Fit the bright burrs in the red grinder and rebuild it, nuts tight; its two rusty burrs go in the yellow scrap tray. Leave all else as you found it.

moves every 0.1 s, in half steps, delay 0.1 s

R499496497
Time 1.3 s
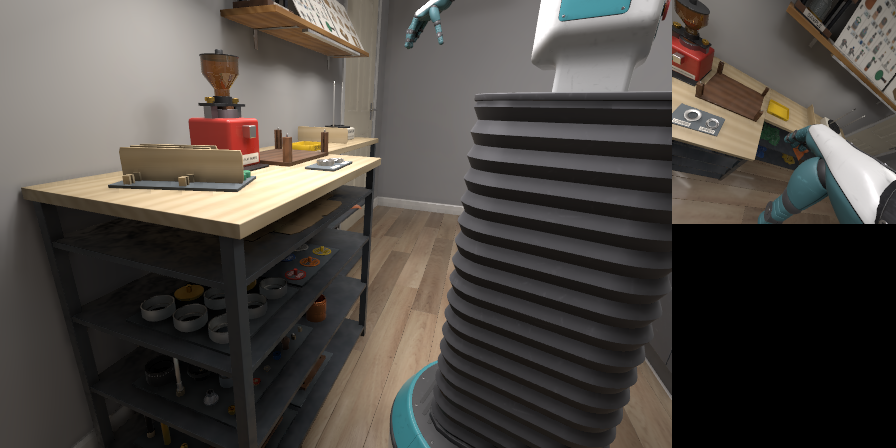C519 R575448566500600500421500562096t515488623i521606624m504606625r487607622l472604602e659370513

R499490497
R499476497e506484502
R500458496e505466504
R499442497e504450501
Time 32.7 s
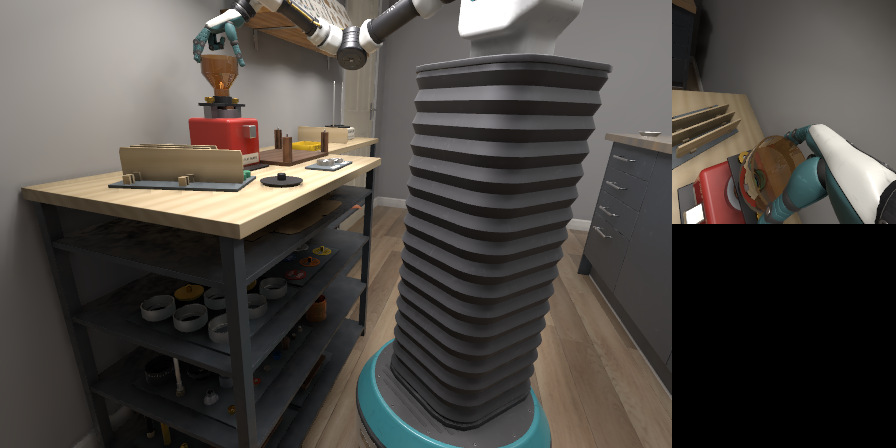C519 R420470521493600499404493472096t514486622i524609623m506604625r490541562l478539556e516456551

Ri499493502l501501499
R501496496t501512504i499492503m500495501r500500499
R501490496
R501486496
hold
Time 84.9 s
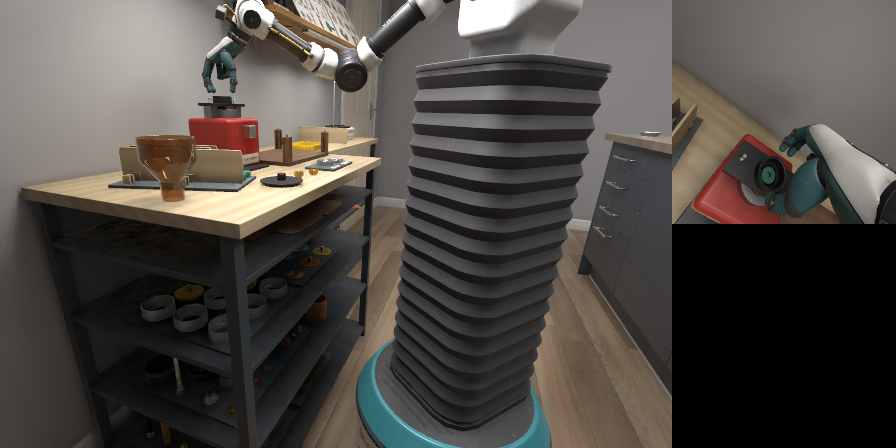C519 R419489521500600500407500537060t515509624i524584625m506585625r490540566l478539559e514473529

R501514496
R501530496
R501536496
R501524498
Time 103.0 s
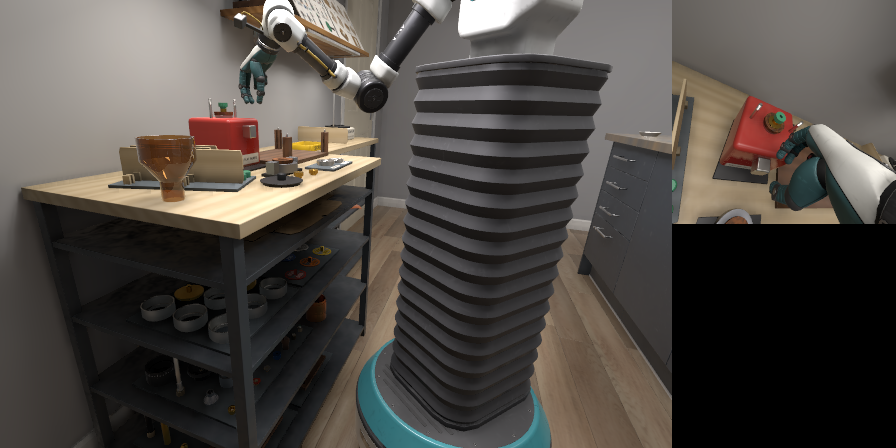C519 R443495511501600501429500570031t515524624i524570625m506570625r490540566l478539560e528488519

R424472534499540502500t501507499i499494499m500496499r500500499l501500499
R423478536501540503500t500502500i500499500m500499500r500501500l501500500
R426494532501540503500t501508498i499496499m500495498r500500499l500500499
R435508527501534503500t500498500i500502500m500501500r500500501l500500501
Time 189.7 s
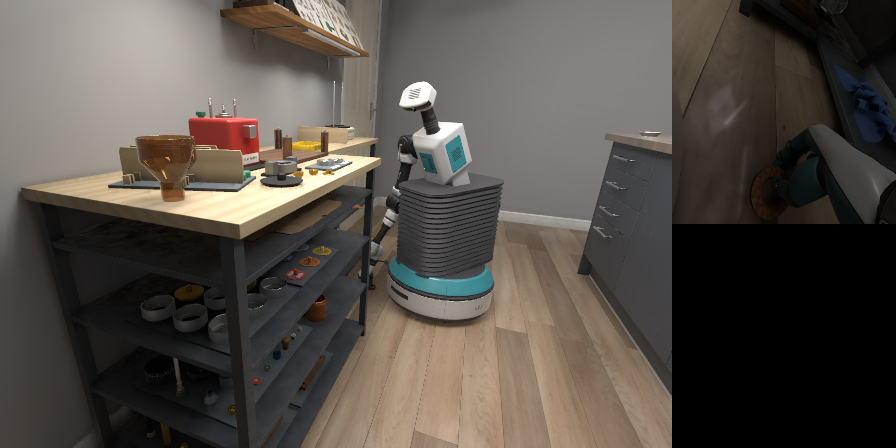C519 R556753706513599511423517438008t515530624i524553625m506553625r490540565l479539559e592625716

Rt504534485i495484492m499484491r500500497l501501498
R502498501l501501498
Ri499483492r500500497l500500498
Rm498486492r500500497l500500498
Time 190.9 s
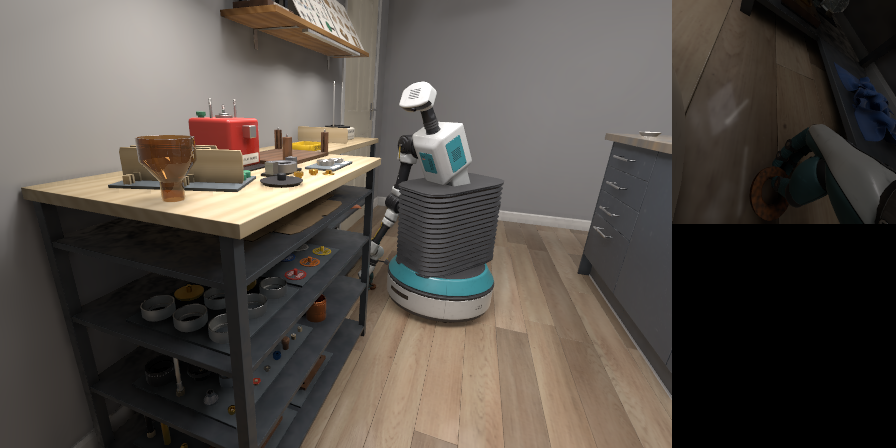C519 R556753706513599511423517438006t515530624i525552625m505551624r490541557l478541552e591625715

R501480496499494502500t504534485i494486493m500484490
R503482497499494502500t504530486i494485493m499483490r499501499
R504484500500494500500t503523490i496490496m499485492
R501482498500494500500t503520491i496488495r500501500
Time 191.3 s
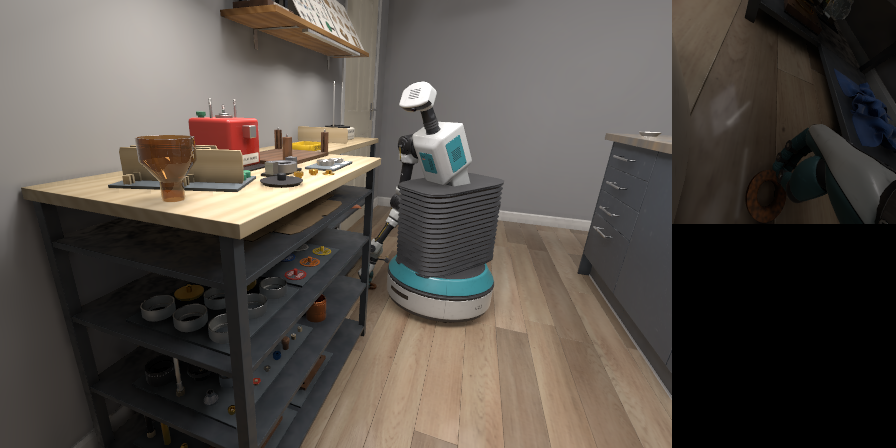C519 R557751706513599511426517435000t515544620i524548623m506546622r490542556l478542551e599625717

R500482500500494500500t503521490i494487495
Rt504523489i496484493m499489493
R500492500t504523488i495485493
Rt503523488i494487493m499489493
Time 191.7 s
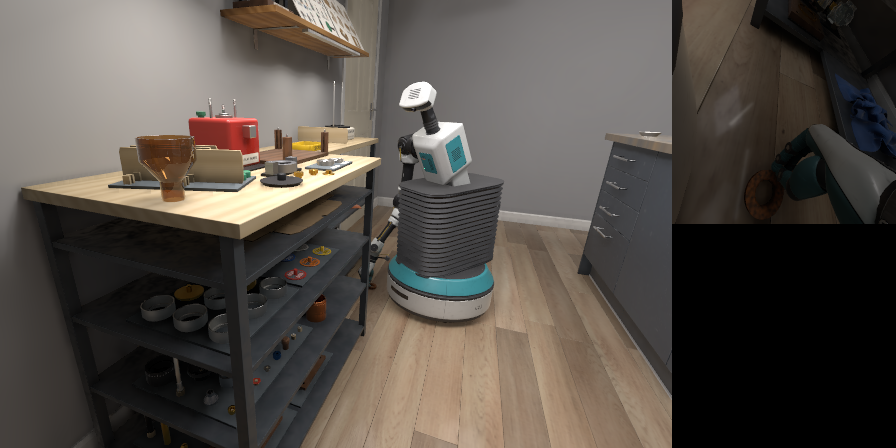C519 R557748706512599512428517432000t516545621i525547624m506546623r490543556l478542551e603625719

Rt503522489r500501499l500500499
Rt502514493i496492496m499494496r500501498l500501498
Rt500506498i498497499m499498499
Rt500497500i499500500m501502501r500501498l500501498
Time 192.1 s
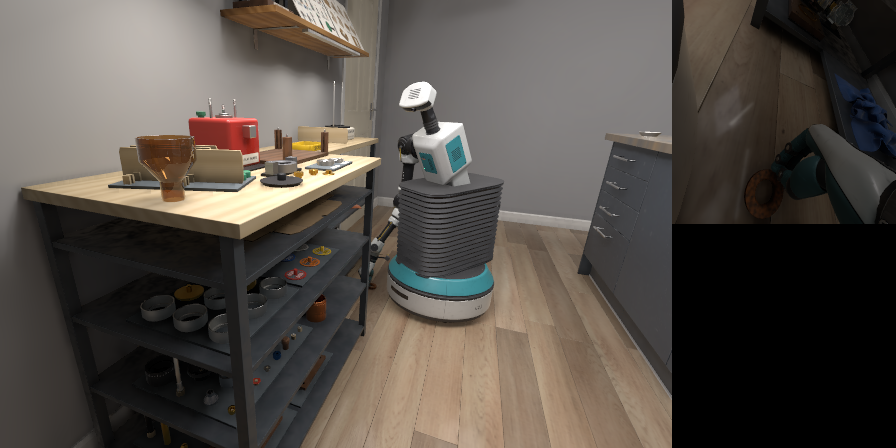C519 R557748706512599512428517432000t515545621i524547624m504545623r490543556l478542550e603625719

R499496497499498502500t500493502i500501501m502505503r500500499l501500500
Rr500499502l501499502
Rt499495501r500498504l501498504
Rm500501500r500498505l501498504
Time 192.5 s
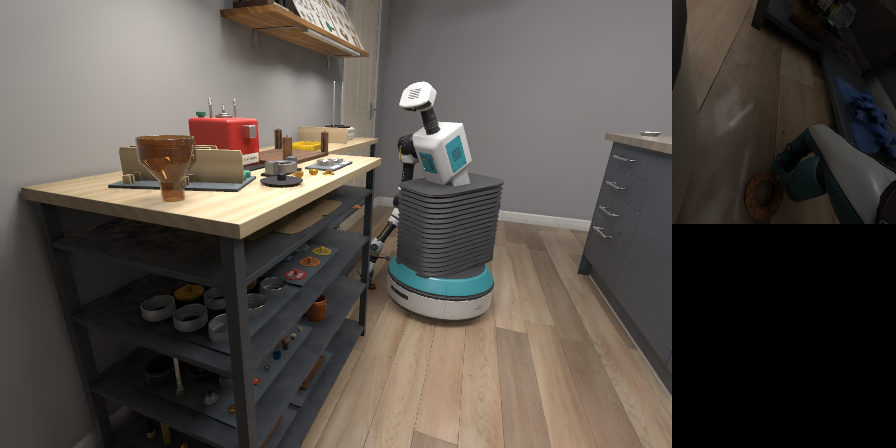C519 R557748706512599511429516432000t515541622i524550626m505549625r490543554l478542550e603625719

Rt500508497i499495498m500495497r500499504l501499503
Rt502521491i497489495m500489493r500500502
R500494500i497491495m500491494
R500492500t501501499i500507501m501508501r500500502l500500502
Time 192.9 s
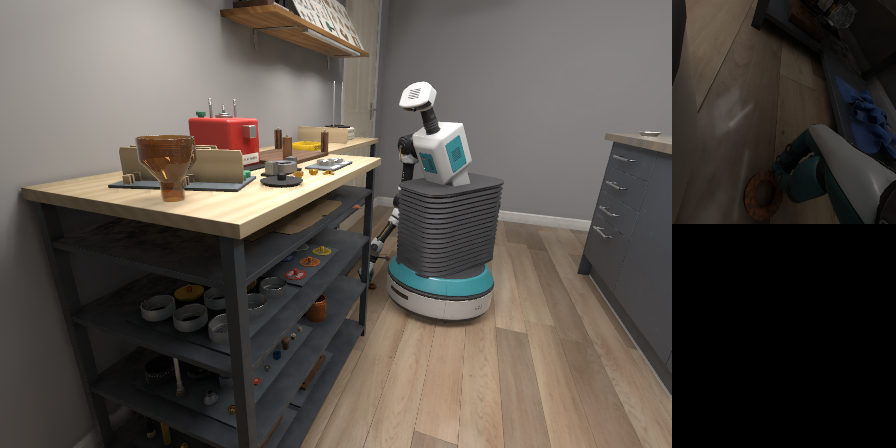C519 R557748706512599511429516432000t514542621i524547625m505548624r490542560l479540554e603625719

R500492500t500473504i503528504m501526504r500498503l500499504
Rt500460503i502536502m500537502r500499503
R501494498m500532501l500500503
Ri498519498m500519499r500500502l500500502
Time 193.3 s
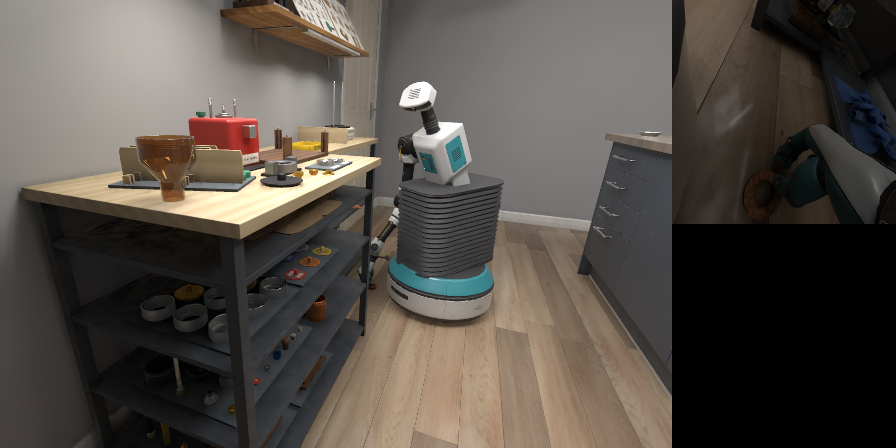C519 R556747706512599511429516432031t515524624i527570628m506570627r490540563l479540557e604625720

Rt500494500r500500502
Ri498505499r500500502
Ri499501499r500500502
R500496500499504502500t500501500
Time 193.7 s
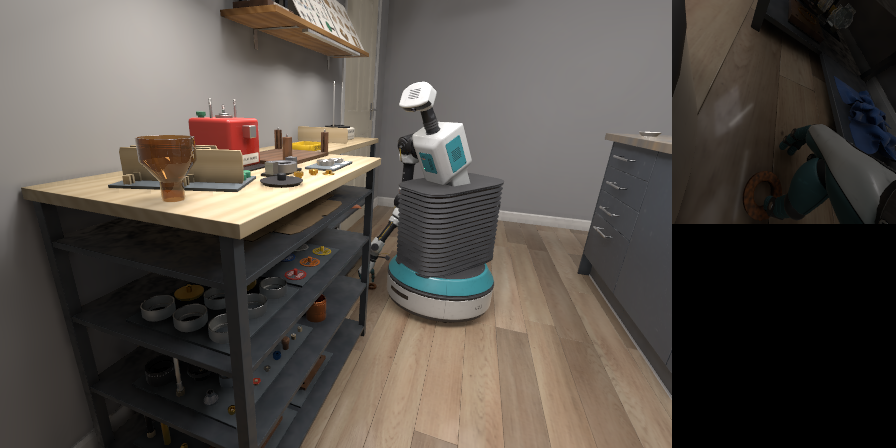C519 R556747705512599511429516432069t515505624i525588626m506588626r490541565l478540559e604625720

R496496500497508503500
R494496500494512504500
R489496502493516506500
R488494504493520508500
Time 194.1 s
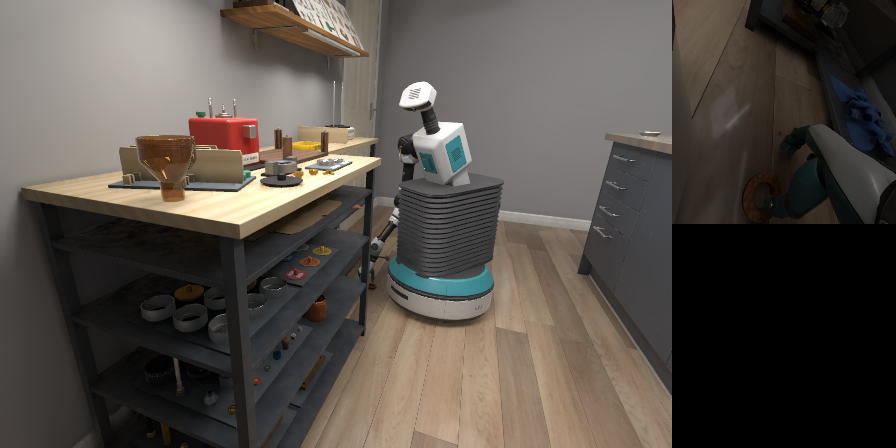C519 R556747705511599509425514435068t515505624i524588625m506589626r490540566l478540559e604625720

R485494507493526508500
R486494510493530508500
R484494513492534510500
R485492518492536510500
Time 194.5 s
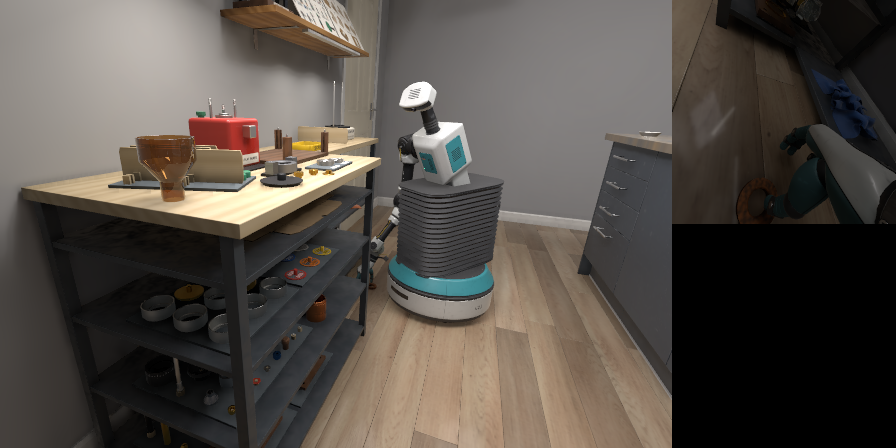C519 R553747706506600502415507448068t515506624i524588625m506589626r490540566l478540559e603624722

R483492523495540509500
R485492529495542507500
R488494532498542506500e494498511
R494496534499542502500e493496514
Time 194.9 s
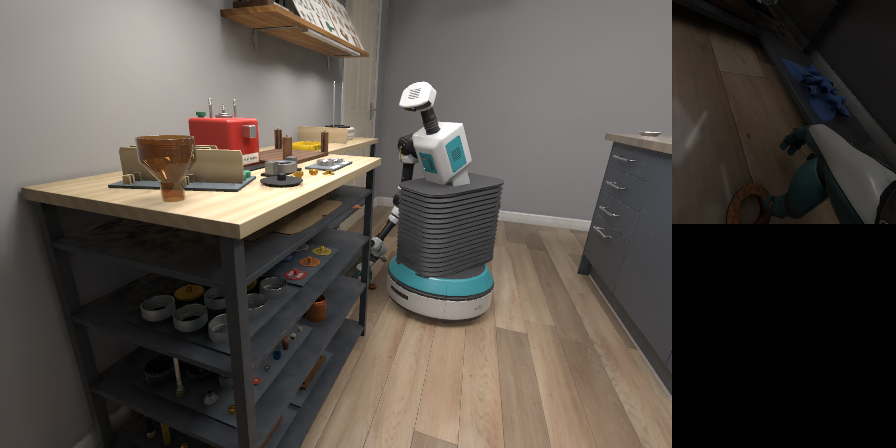C519 R549746711500600497404500473068t515506624i524588625m506589626r490540566l478540559e603624724

R496496535500544500500
R499496536501542498500
R505498534501540496500
R508498531502536494500
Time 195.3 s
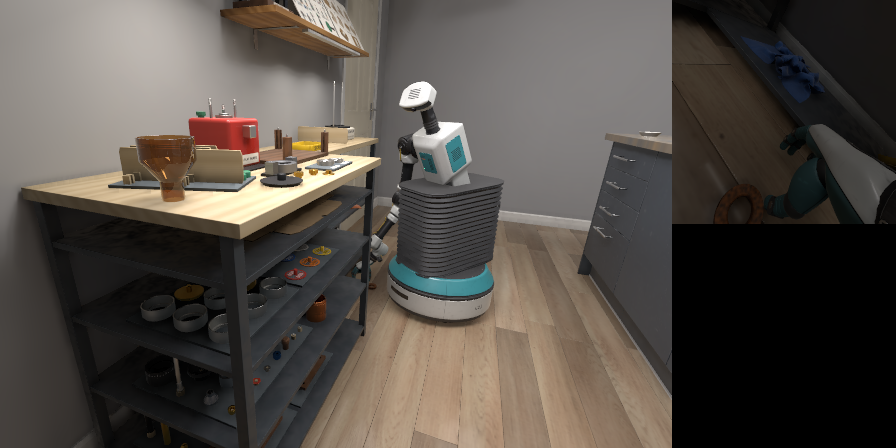C519 R548746718499600497400499502068t515506624i524588625m506589626r490540566l478540559e602623727

R511498528502532494500
R510498525502528494500
R512500519500526494500
R510498514500520494500
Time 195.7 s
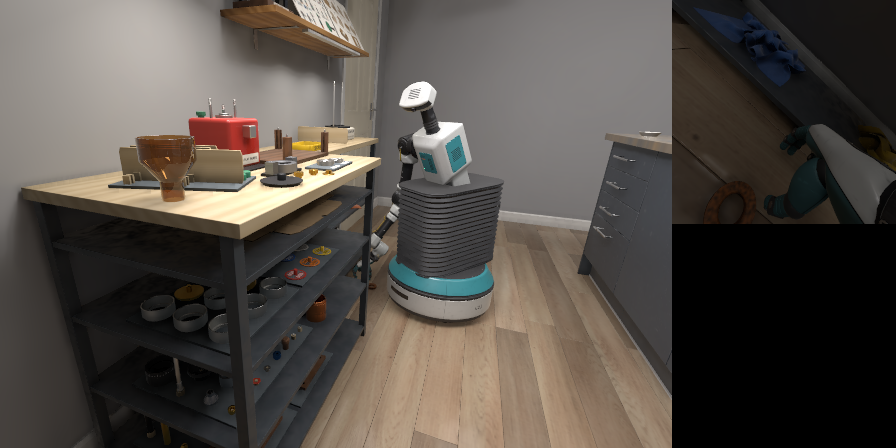C519 R550746724503600498403503525068t515506624i524588625m506589626r490540566l478540559e602623729

R507498509500514496500
R506498507501508498500
hold
R502496501
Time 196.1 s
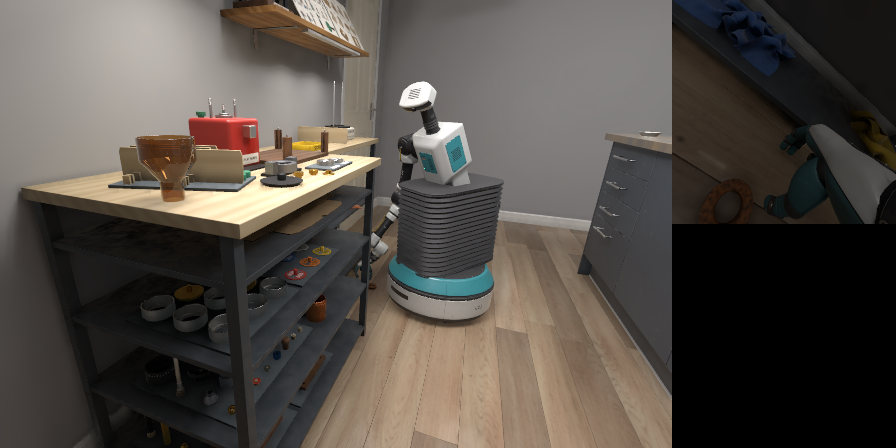C519 R552747726506600498407506536068t515506624i524588625m506589626r490540566l478540559e601622729

hold
hold
hold
B500502500
B499512500
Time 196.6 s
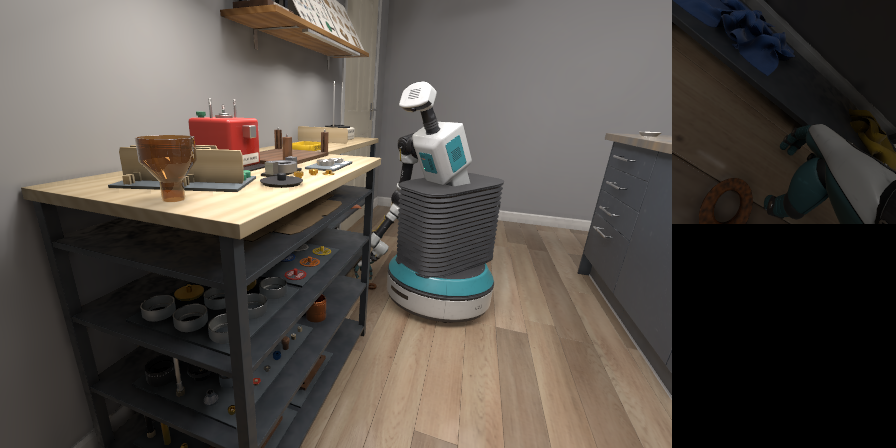C519 R552747726506600498407506536068t515506624i524588625m506589626r490540566l478540559e602622729

B497527500
B496539500
B496539500
B497528500
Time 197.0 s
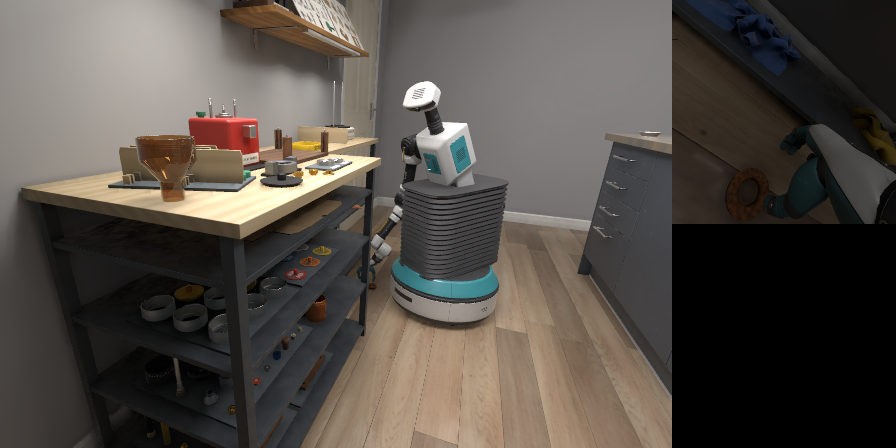C519 R557747718506600498407506536068t515506624i524588625m506589626r490540566l478540559e607622722

hold
hold
hold
hold
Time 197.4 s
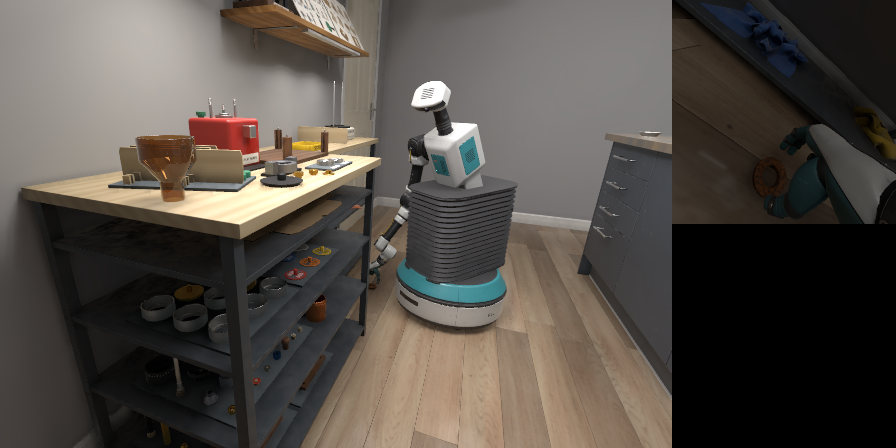C519 R561747712505600498407506536068t515506624i524588625m506589626r490540566l478540559e611622715

hold
hold
hold
R503506497500506500500
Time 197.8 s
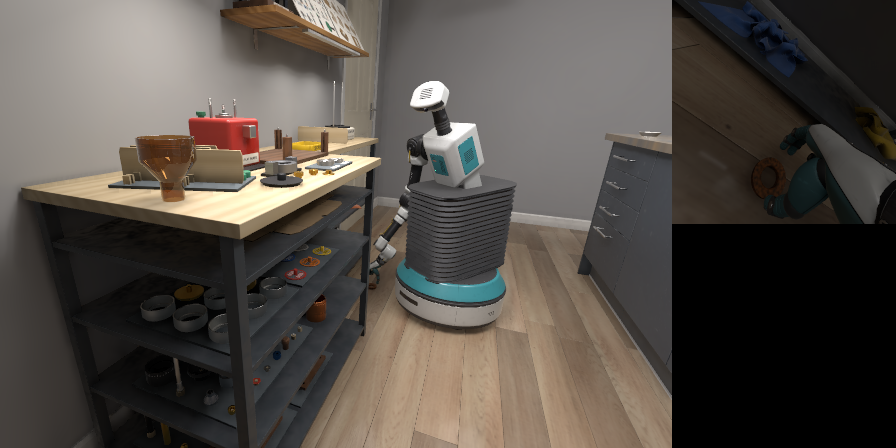C519 R561747713505600498407506536068t515506624i524588625m506589626r490540566l478540559e611622716

R506514496500512500500
R507518494500514500500
R505514498
R503512499502504501500
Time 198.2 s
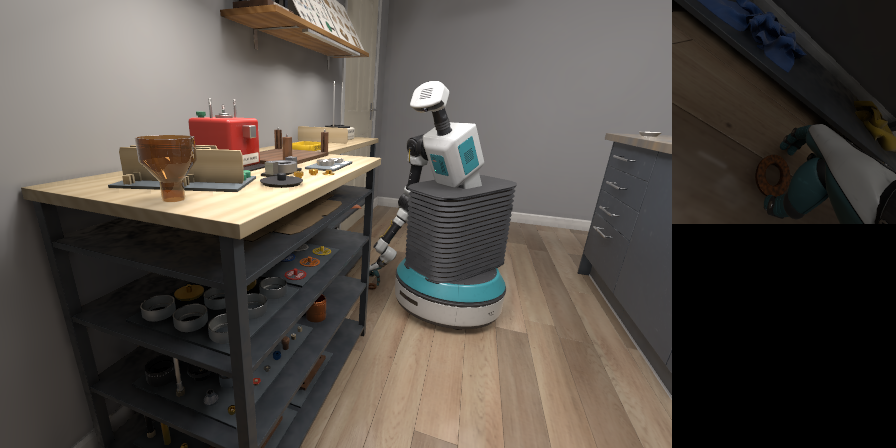C519 R562749712506600497409506541068t515506624i524588625m506589626r490540566l478540559e608624711

R502510501502504501500
R502510501
R500508500500502500500e445502446
R500502496e456500456
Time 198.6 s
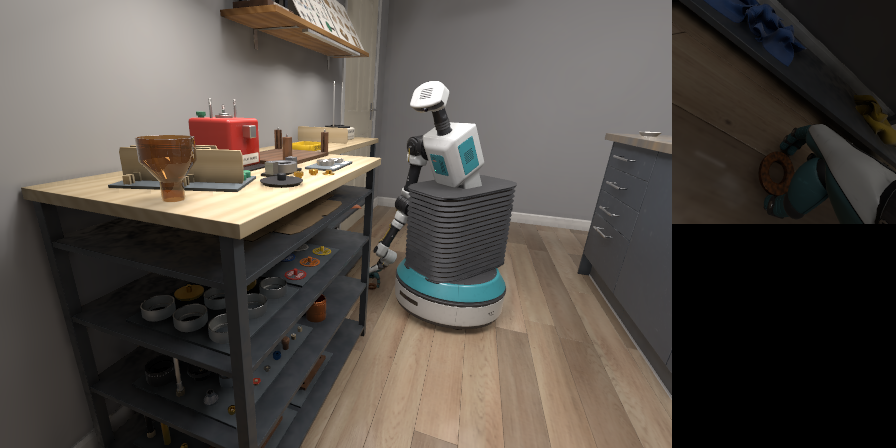C519 R562752712505600498410506544068t515506624i524588625m506589626r490540566l478540559e602625704

Rm501501500e478500479
hold
hold
R502498494t500507500i499493500m501494500
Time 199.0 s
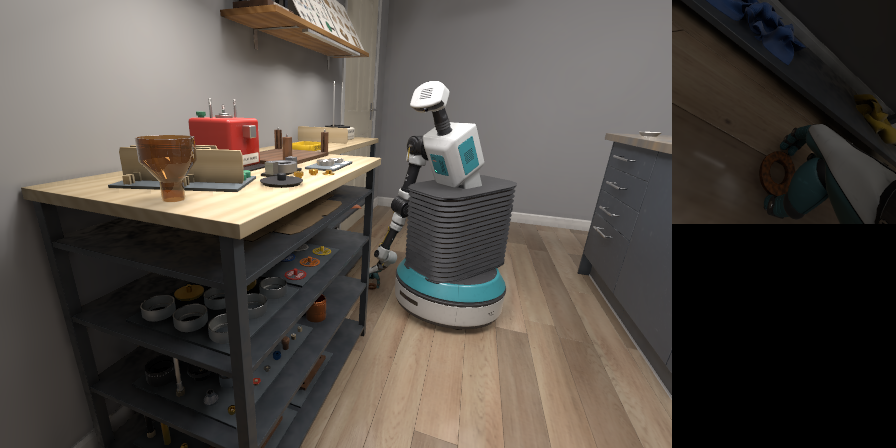C519 R562753712505600498411505545068t515506624i524588625m505588625r490540566l478540559e597625699

R503498492497500497500t500513500i499486500m501488500
Rt500513500
Rt500498500i500487500m500488500
Rt500499500i500495500m500500501
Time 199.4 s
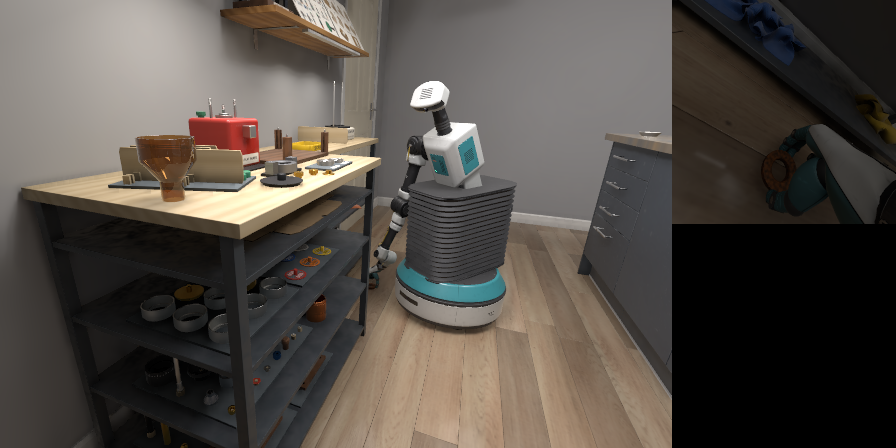C519 R562753712505600498411505545055t515512624i523583625m506581625r490540566l478540559e596624699

R508500495t501515499i500495500m500494499r500500499l501500499
Rt503534494i499490499m500489497r500500497l500500497
Rt504544488i499483497m500482495l501500497
Rt503540488i498481497r500500497
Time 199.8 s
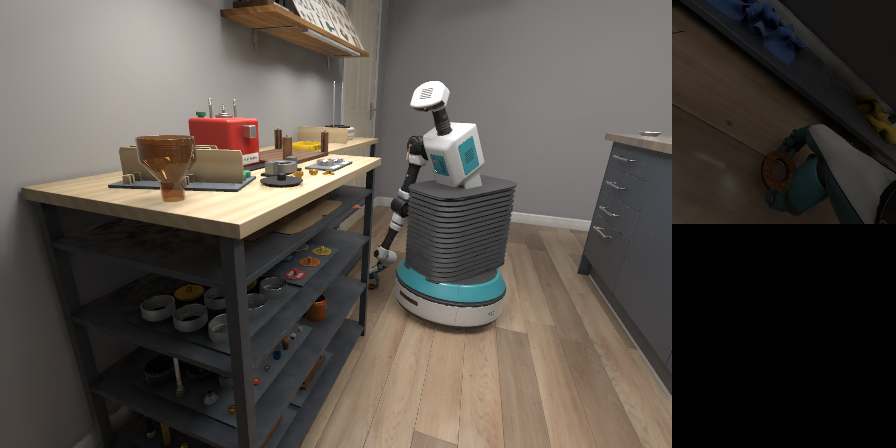C519 R562753712505600498411505545053t515514625i524582625m506581625r490540564l479540557e596625699

Rt503540488i498478496m500478494r500500497l501501498
Rl500500498
R505498498r500500497l500500498e502500505
R504496500499500497500r500500497l500500498e524500528
R504488500
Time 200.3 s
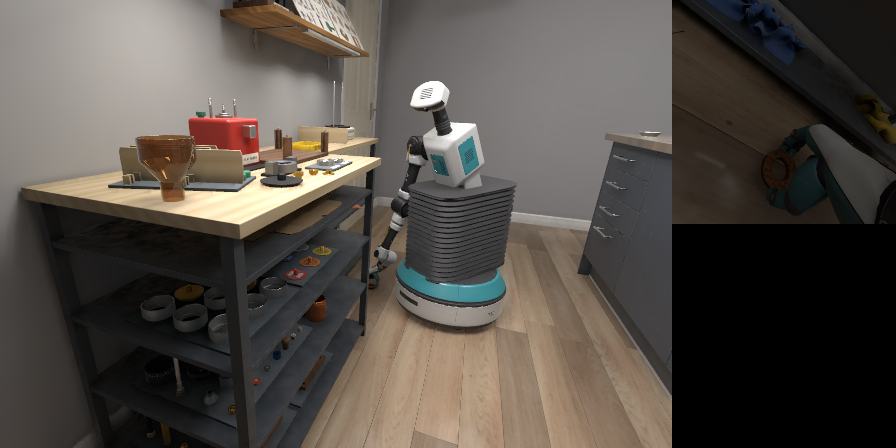C519 R562753712505600498411505545052t516515625i524582625m506581625r490540561l479540555e597625699

R503482499r500501497l500501498
R497478501
R496480500
R499480504r499501499l500501499
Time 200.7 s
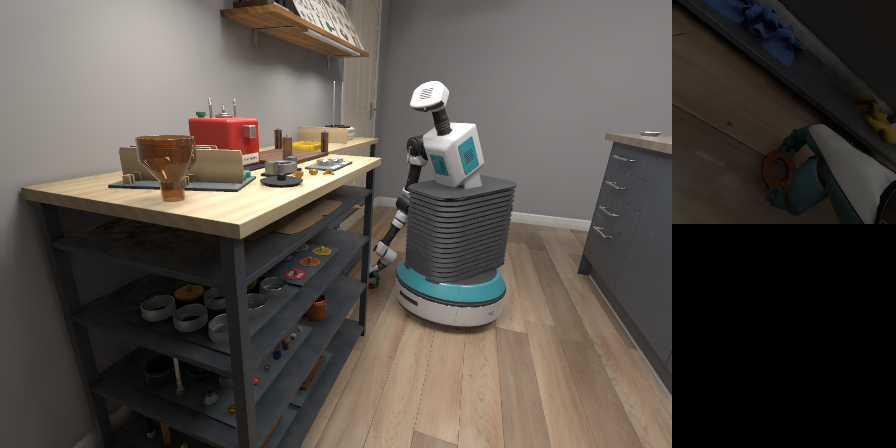C519 R562751711506600497411506545052t516514625i524581625m507581625r491541557l479541552e605624708

R497480501
R500482500
R500486500r500501499
hold
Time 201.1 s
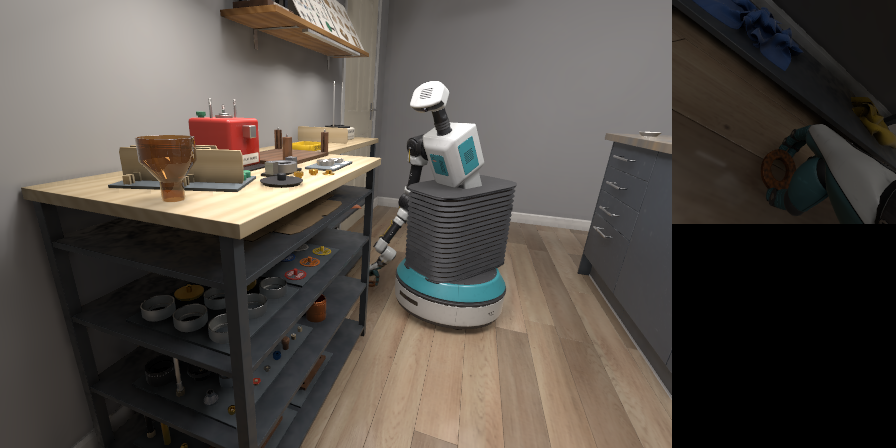C519 R562748712506600497411507545052t516514625i524581625m507581625r490542557l478542551e610623713

hold
hold
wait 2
R497496501
hold
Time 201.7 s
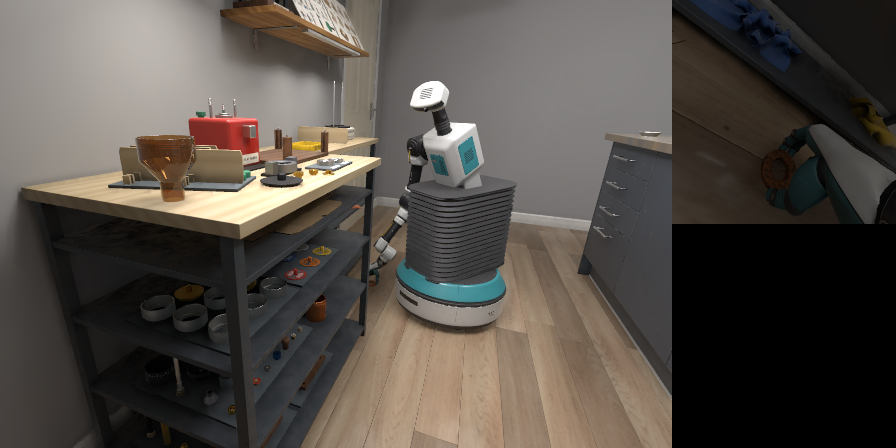C519 R562748712506600497411507545052t516514625i524581625m507581625r490542556l478542551e610623714

hold
hold
R500480496500490500500
R496464492500482500500
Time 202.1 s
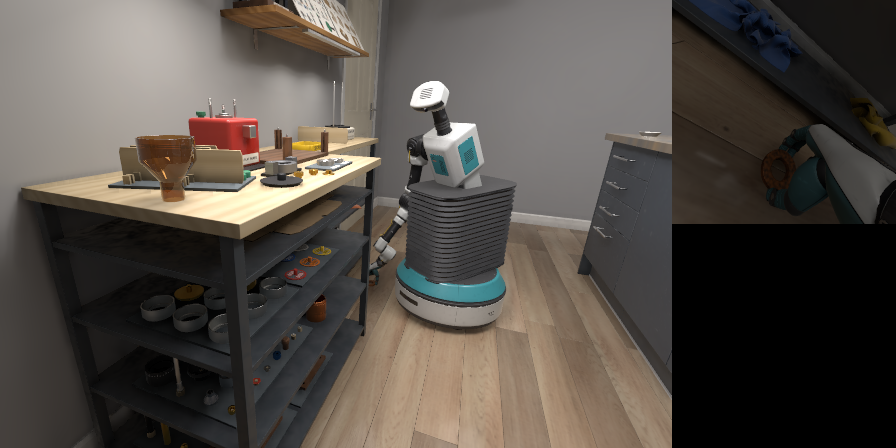C519 R562747712506600497411507544052t516514625i524581625m507581625r490542556l478542551e610623714

R493448489500474500500
R493442485499470502500
R493444485499472502500
R496452488499478502500
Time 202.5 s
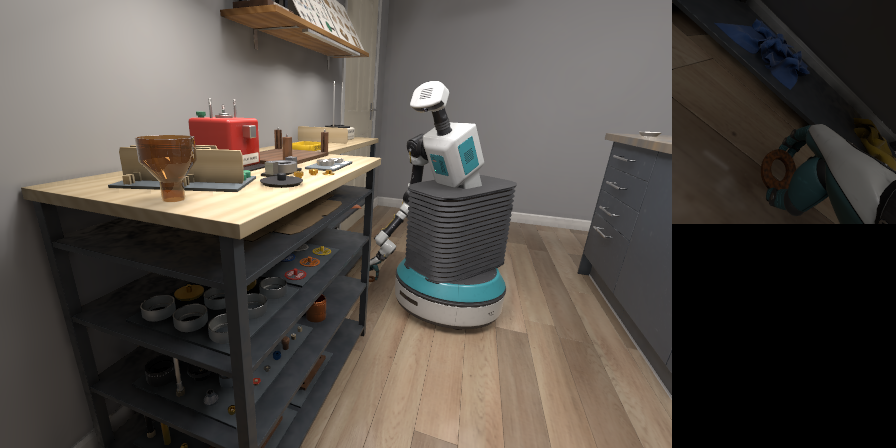C519 R560738709506600498404506527052t516514625i524581625m507581625r490542556l478542551e617620723

R496472492500488500500
R501488498
hold
hold
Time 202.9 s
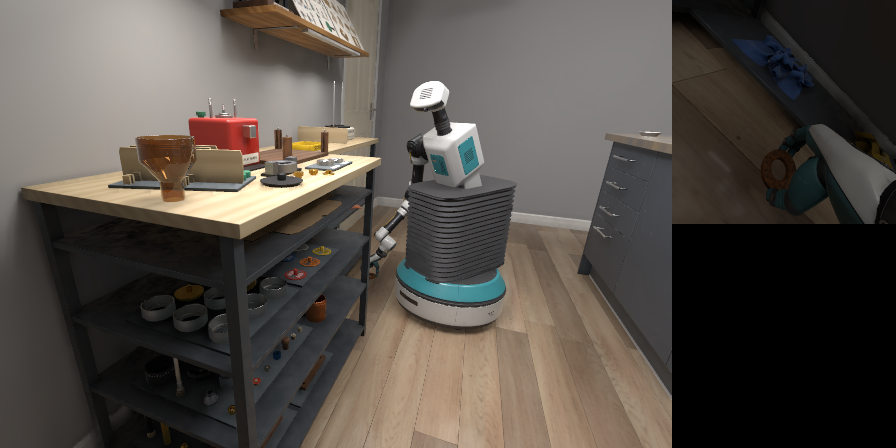C519 R560733708506600499402506520052t516514625i524581625m507581625r490542556l478542551e620617728

hold
hold
R499496502
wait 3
R489490494498494510500
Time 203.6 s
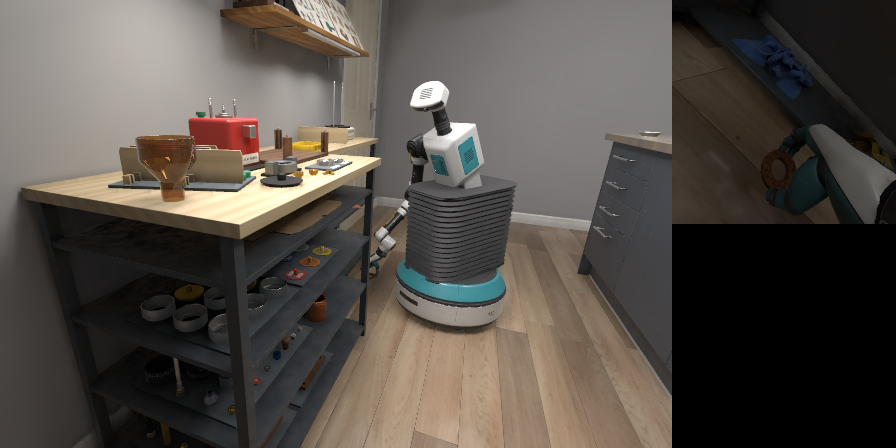C519 R560734708506600499402506520052t516514625i524581625m507581625r490542556l478542551e620617728

R476484489496488518500
R470480483494484521500
R468478482495482519500
R469476476495482519500
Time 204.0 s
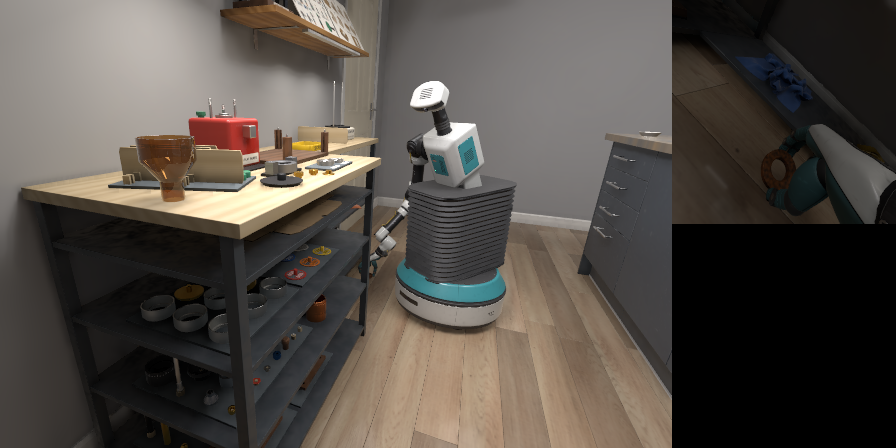C519 R555731706496600496401496512052t516514625i524581625m507581625r490542556l478542551e620617728

R471474474493480519500
R474474471491478518500
R478474473492476516500
R481474470493476514500
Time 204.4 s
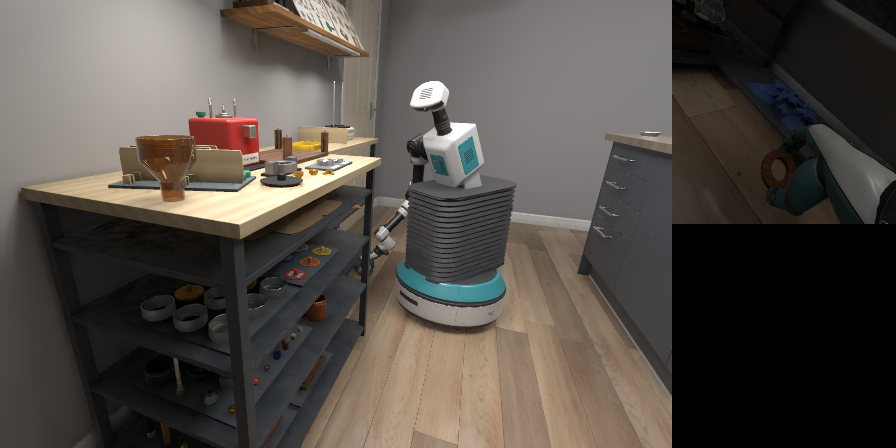C519 R548727700485598490401484498052t516514625i524581625m507581625r490542556l478542551e621617727

R485474467493476512500
R489474466492474510500
R493476467493474508500
R496476471494472504500t502540487
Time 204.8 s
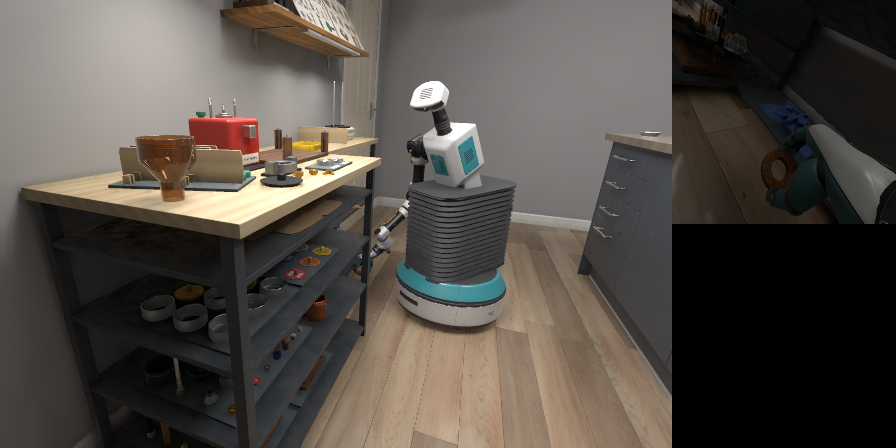C519 R545723693480596481405476481052t516514625i524581625m507581625r490542556l478542551e622617727

R498478471497472503500e501502496
R500480477498474499500e505502491
R505482476501476498500e509504488
R504482482504476495500
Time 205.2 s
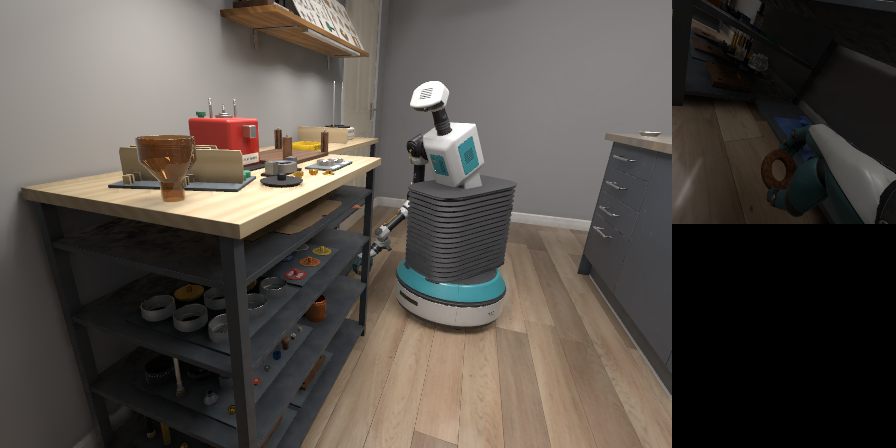C519 R546720688483596476410475465052t514514624i524581625m507581625r490542556l478542551e623617726

R507486486507476494500
R507486492507478492500
R508488496509482493500
R506488502512484492500
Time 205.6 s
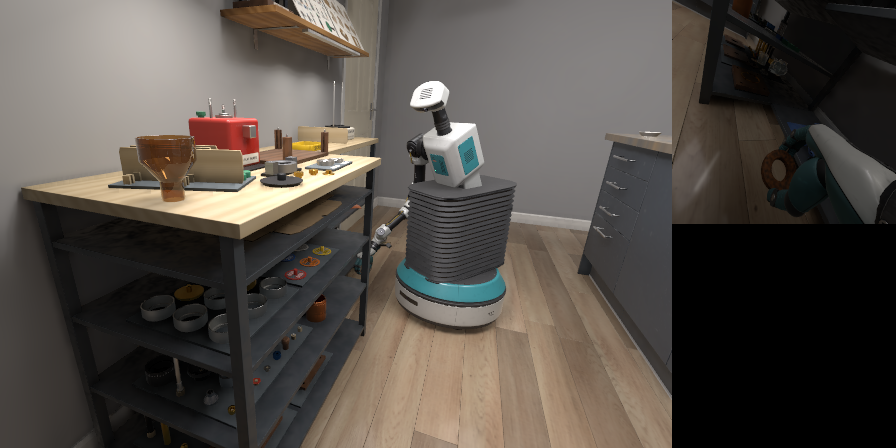C519 R547717685492597478416481450052t514514624i524581625m507581625r490542556l478542551e624618725

R505488504514486490500
R504488508516488491500
R504488512518490492500
R501488513520492492500
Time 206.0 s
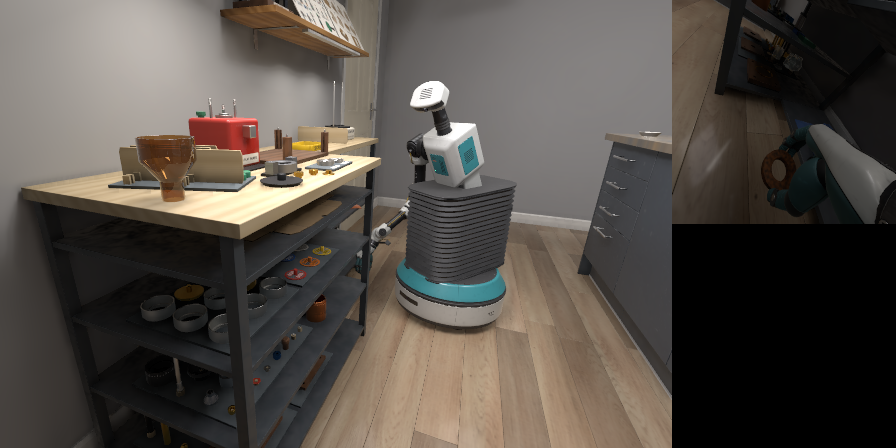C519 R548716687500599487420492441052t514514624i524581625m507581625r490542556l478542551e625618724

R500488517520494492500
R498486516519498494500
R496486516517498495500
R498490510511500498500t505540488
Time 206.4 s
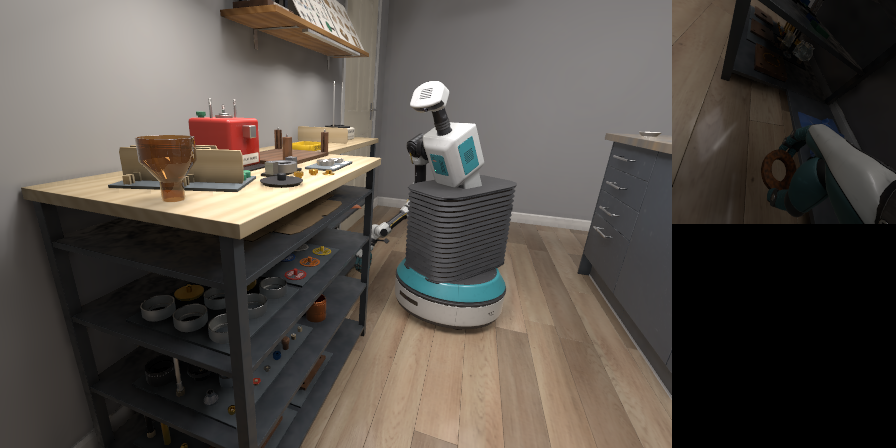C519 R548714691505600501422504438052t514514624i524581625m507581625r490542556l478542551e626618724

hold
hold
R500494500
hold
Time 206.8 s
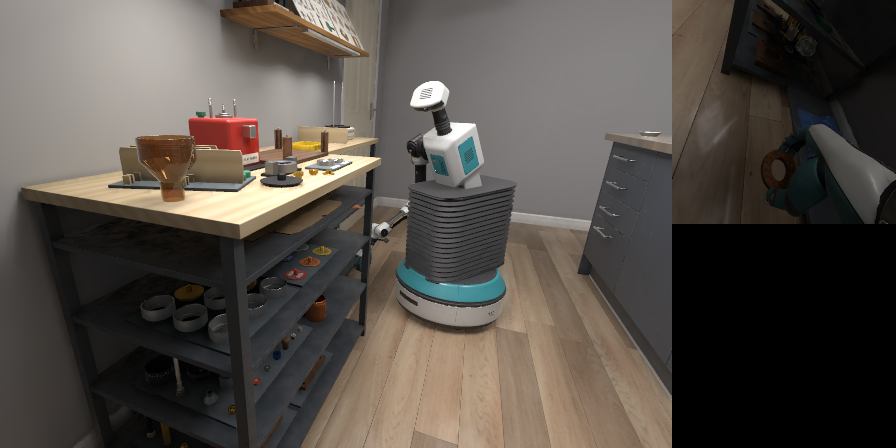C519 R548714692506600504422507438052t516514624i524581625m507580625r490542556l478542551e626618723

hold
R500488500
R498480499e496486499
R497472497e495476496
R497464497499498502500e495468492
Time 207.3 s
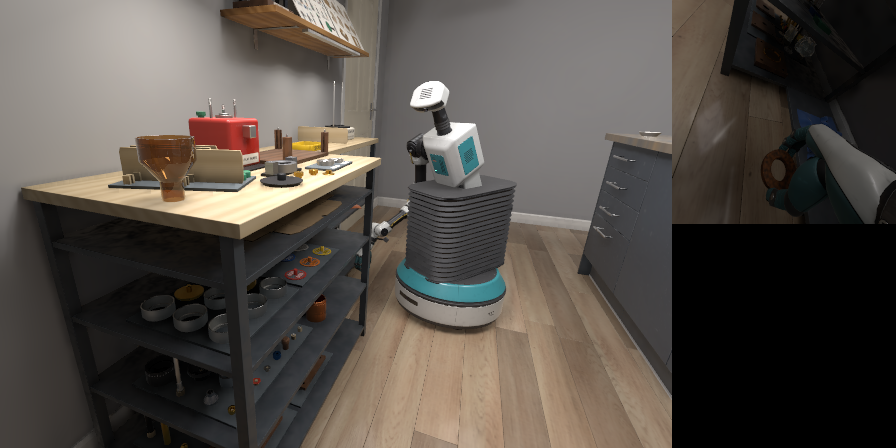C519 R548712692506600504422507438052t516514624i524581625m507580625r490542556l478542551e626617724

R501462498e496464494
R498454499e496456494
R498448499e498452493
R500442500e501450496
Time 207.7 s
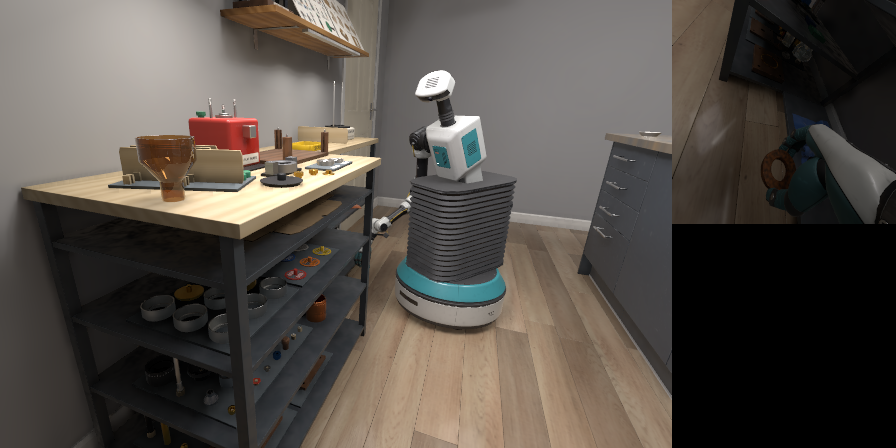C519 R547705691505600503422506437052t516514624i524581625m507580625r490542556l478542551e626610723

R502442501e503450499
R500446500e500450496
R500452500e496452492
R501450498e498452493
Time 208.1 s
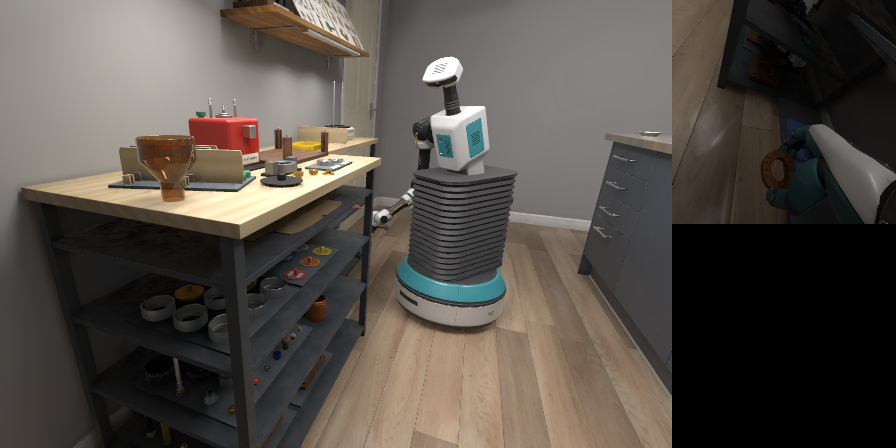C519 R547694691505600504422506437052t516514624i524581625m507580625r490542556l478542551e626599722

R501454498e498452493
R500454500e498452495
R500456500e496452494
R500452500e498452495
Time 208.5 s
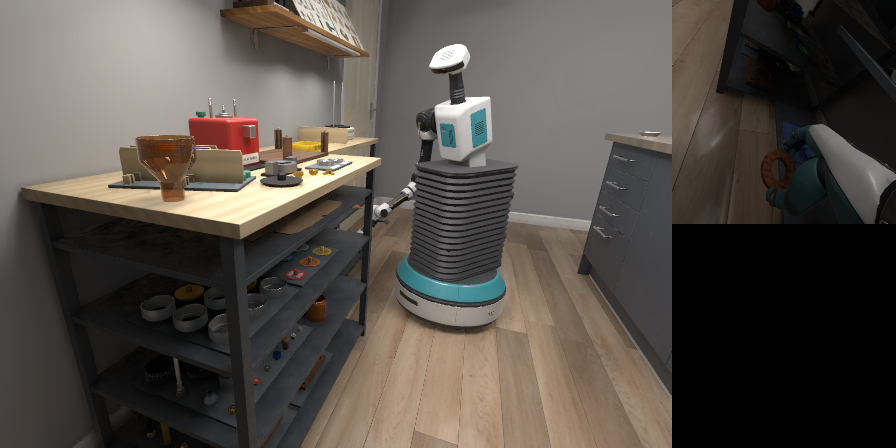C519 R546685691505600504422506438052t516514624i524581625m507580625r490542556l478542551e626590721

R503452499e498452495
R503450499e500452496
R504452501e500452496
R502452501e497452497
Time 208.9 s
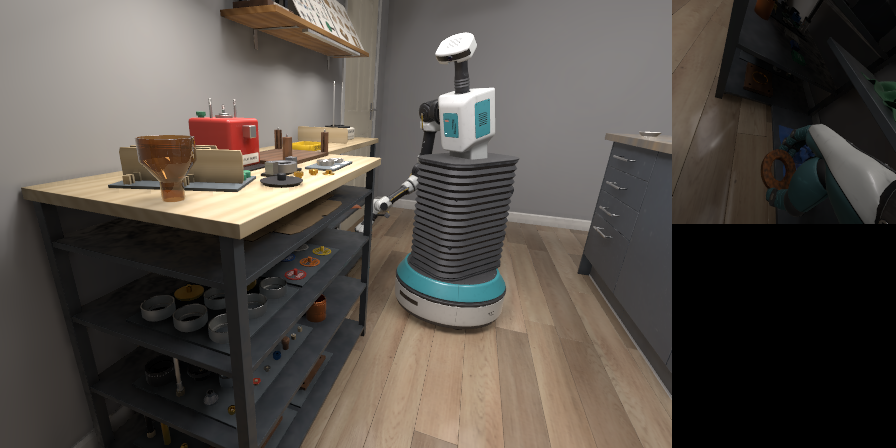C519 R547677691505600504422506437052t516514624i524581625m507580625r490542556l478542551e625581720

R502456501e498452495
R501454498t502540488m499479494e498454495
R500454500e497454497
R502454501e499454497
